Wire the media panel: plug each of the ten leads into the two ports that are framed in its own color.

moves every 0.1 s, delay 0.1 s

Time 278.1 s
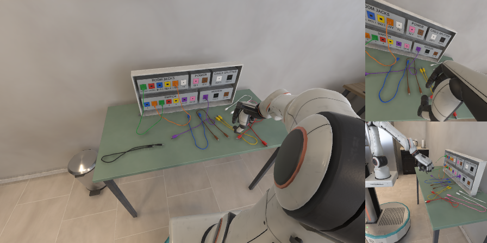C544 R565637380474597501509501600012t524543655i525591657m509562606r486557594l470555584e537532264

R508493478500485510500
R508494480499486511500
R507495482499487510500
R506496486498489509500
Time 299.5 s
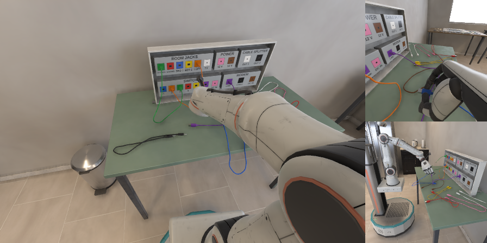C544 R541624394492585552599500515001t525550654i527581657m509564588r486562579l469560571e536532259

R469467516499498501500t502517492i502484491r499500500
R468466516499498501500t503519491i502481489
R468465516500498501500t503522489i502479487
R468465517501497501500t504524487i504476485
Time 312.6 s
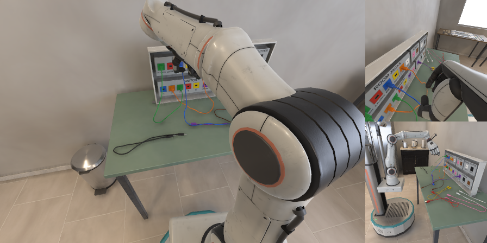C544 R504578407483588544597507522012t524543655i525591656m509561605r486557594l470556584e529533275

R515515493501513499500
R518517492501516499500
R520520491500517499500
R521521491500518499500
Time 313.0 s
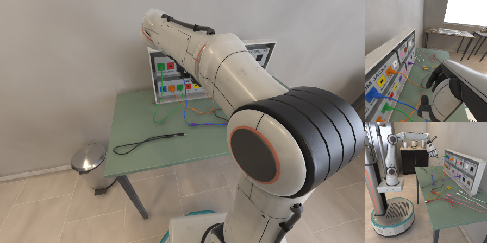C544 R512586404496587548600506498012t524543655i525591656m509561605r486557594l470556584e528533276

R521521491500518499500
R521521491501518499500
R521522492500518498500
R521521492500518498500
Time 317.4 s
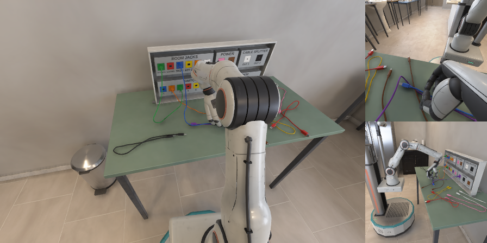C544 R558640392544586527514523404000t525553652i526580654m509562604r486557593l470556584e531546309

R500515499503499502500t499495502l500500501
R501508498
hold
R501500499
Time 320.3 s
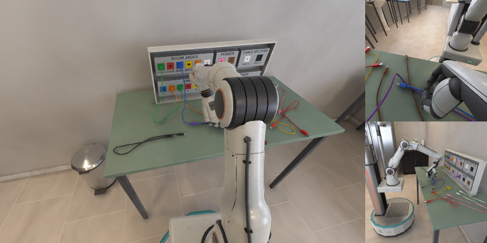C544 R555640391543587525514521403000t525559655i527576657m510562591r486558581l469558574e530546310

Rm500502498
Rt506534476r500502499
R500499499r499502499
R497495498499500499500
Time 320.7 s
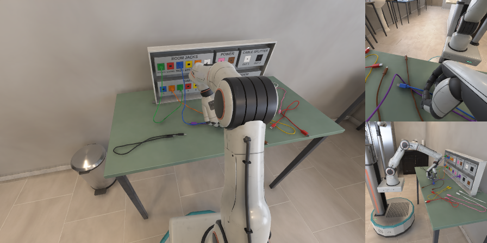C544 R555640391543587525514521403000t525559655i527576657m510564589r486560580l469559572e530546310

R493488496498499499500
R489485490495499499500
R485486483492498498500
R484492479491497498500
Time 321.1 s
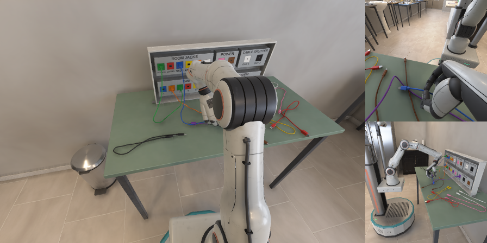C544 R551635388544587521515515402000t525559655i527576657m510564589r485561580l469559572e528546308

R484496477490496498500
R486499476489496498500
R488500477489497497500
R491502478490497497500
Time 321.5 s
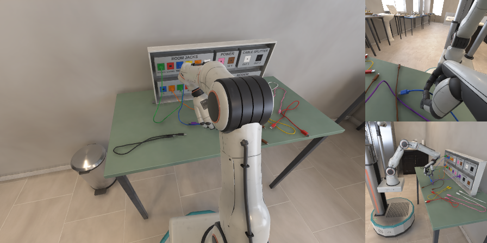C544 R545634378546588511522501402000t525559655i527576657m510564589r485561580l469559572e525545307

R492505479490497497500
R495507480489497497500
R497508482489497497500
R498510483490498498500
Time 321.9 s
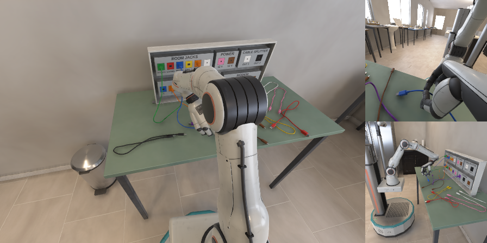C544 R542636368549587500527485405000t525559655i527576657m510564589r485561580l469559572e522546307

R499513485491498498500
R500514489493499498500
R500514494496500499500
R500510497
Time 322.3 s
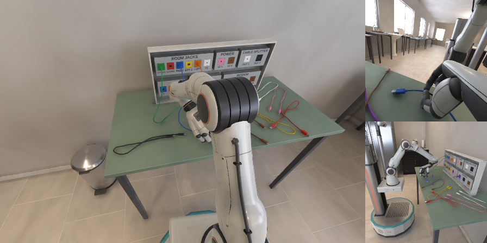C544 R542642363552585491529473408000t525559655i527576657m510564589r485561580l469559572e521548311

R500504499
hold
hold
R501499499
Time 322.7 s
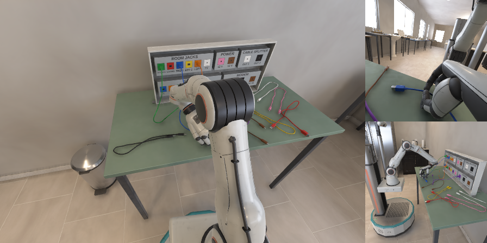C544 R541644362552585491529472408000t525559655i527576657m510564589r485561580l469559572e520549311

hold
hold
hold
hold
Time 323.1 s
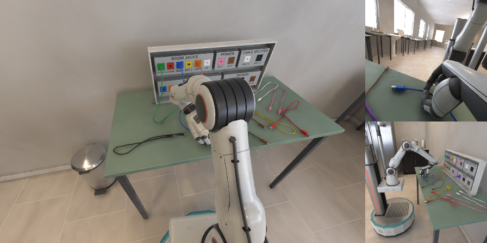C544 R542644362552585491529473408000t525559655i527576657m510564589r485561580l469559572e521549311

R501498499504500501500t505530479i506471478m500500501r500500501l500500501
R501497498508500502500t502511490i503488489m499498507r501497504l502497503
R501497498509500503500t500488498i499510498m499501510r500499507l501498506
R501498498508500503500t499480501i497518500m499499513r500498508l501498507
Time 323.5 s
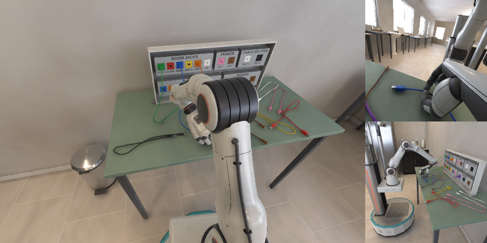C544 R542644362551586496529478407000t525559655i527576657m509563591r486560581l469558573e521547308

R501498499t498478502i495521502m500499510l500499505
Rt499487501i497512501m500500503r500500503
Rt500497500i499503500m500500502r500500503l500500502
Rt500501500i500498500r500500503l501500502
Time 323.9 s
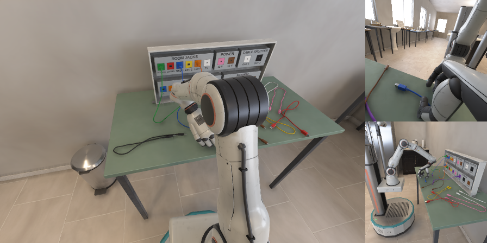C544 R542643363549587502529486405021t524537654i524596656m509563603r486558589l469556581e523544305

Rr500500503l501500502
Rm500499501r500499502l501500502
Rr500499502l500500502
Rm500500501
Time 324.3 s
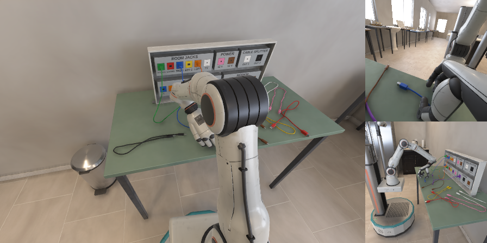C544 R542643363549587502529485405019t524538655i524595657m509562605r486558593l470556583e523544305

R501497500502499501500t500504500i500496500
R503490500505497501500t500506498i501494498m500500499r500500499l501500500
R505484500508495501500t500501500i500499500m500500501r500500501
R506481501510493501500t500501499i500496499m500501500r500499500
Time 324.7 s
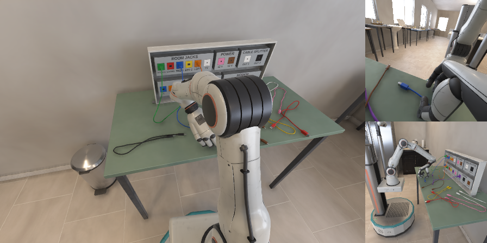C544 R542642363548587506531489406014t524541654i524592656m509562605r486557593l469556584e523543302

R508482503509490501500t502512495i503486494m500500497r500500497l500500498
R511487505505487500500t500501500i500499500m500501500r499500500l500500501
R512492506502486499500t500498502m500500501r500500501l500500501
R511495507501486498500r500500502
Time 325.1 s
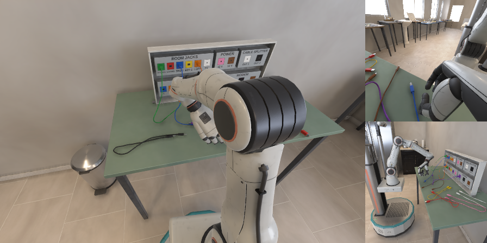C544 R546634366544586524548501412005t525547652i526585654m509562604r486557593l470556584e527536288

R509496506501487498500
R508497504501490499500
R507497503501492499500
R506497503500493499500
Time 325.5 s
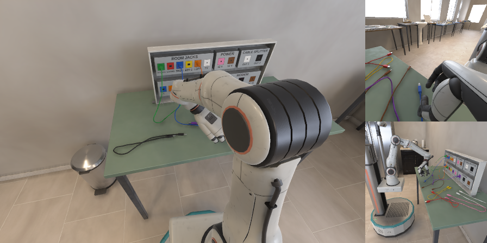C544 R549633369541585533562501422012t524542655i525590656m509562605r486557594l470556585e529535283

R504498502500495500500
R502499501
R501499500
hold
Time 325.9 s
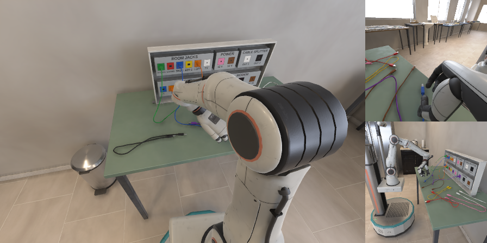C544 R550632371539585536567501426012t524542655i525590656m509562605r486557594l470556585e529534281

hold
R502500500500503499500
R502501500500507499500
R503502499500511500500
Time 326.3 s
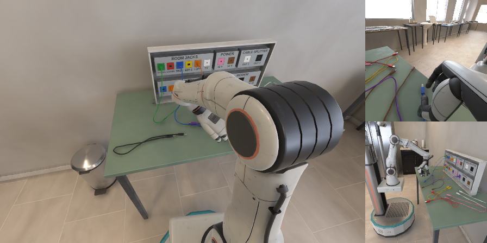C544 R551632371541585533563500422013t524542655i525590656m509562605r486557594l470556585e528535284

R504502499500512500500
R504502499500513499500
R504502500500513499500
R504503500500513499500
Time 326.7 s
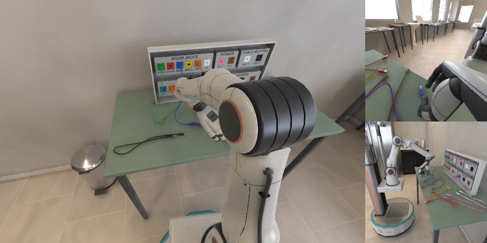C544 R553633370548584525547500412013t524542655i525590656m509562605r486557594l470556585e527537291

R504503500500513500500
R504502499501513500500
R505502499501513499500
R505502500500513499500
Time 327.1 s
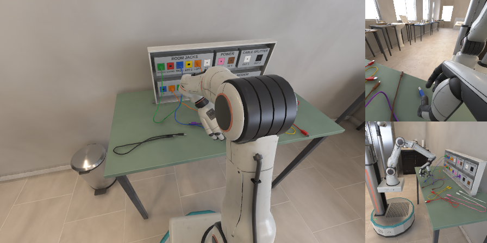C544 R555635369552584515528500404012t524542655i525590656m509562605r486557594l470556585e528540298

R504502500500513499500
R504502500500512500500
R505502499500512500500
R505502499500513499500
